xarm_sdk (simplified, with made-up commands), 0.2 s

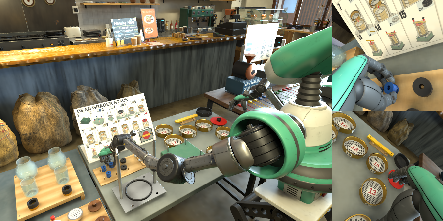R 464 -248 218, 0 0 -100, 100 0 0, 96, tips 15 -12 123, 21 106 124, 4 106 125, -13 107 122, -28 104 102. L 669 446 29, 0 0 -100, -91 -42 0, 16, tips 15 -31 124, 24 -60 125, 6 -63 125, -10 -40 62, -21 -40 56. Base. Camera -212 717 790, 73 -51 -45, -56 -83 1
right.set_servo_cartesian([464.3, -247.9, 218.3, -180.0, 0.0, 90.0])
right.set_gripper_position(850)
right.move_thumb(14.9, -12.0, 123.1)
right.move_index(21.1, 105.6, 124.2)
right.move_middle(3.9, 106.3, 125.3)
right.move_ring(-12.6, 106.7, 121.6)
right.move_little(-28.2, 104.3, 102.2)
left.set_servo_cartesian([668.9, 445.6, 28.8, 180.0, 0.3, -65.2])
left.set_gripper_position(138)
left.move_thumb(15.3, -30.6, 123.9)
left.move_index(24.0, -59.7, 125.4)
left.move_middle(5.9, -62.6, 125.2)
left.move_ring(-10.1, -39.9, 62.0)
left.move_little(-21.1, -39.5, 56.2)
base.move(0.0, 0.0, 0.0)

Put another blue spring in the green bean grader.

right.set_servo_cartesian([464.3, -248.0, 218.3, -180.0, 0.0, 90.0])
left.set_servo_cartesian([668.7, 445.5, 29.1, 180.0, 0.3, -65.2])
left.set_gripper_position(7)
left.move_thumb(15.9, -40.0, 121.2)
left.move_index(23.0, -55.2, 124.2)
left.move_middle(5.7, -56.6, 123.1)
left.move_ring(-10.2, -40.0, 60.2)
left.move_little(-20.9, -39.5, 54.9)
base.move(0.0, -0.1, 0.0)
